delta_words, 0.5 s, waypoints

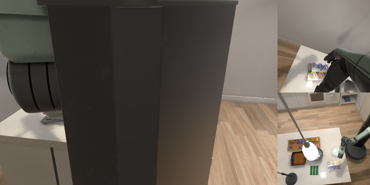R -352 296 956, 0 100 0, -83 0 56, 115, tips 19 -13 148, 27 125 149, 5 126 150, -16 126 145. Base. Camera 588, 0 38 92, 100 0 0

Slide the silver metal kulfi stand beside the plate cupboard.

R up 1 tipaway 0t500500500 B585493404
